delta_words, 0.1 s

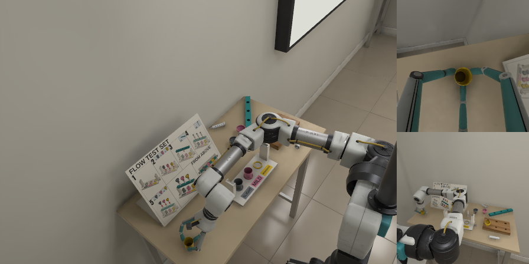R -157 1102 522, -48 87 -9, -10 4 99, 36, tips 0 -24 200, 21 12 200, -21 13 200. Base. Camera 1133, -8 69 72, 99 11 0

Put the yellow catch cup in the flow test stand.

R up 8 near 1 close 4t500501500i498498499m502498499 B500500500
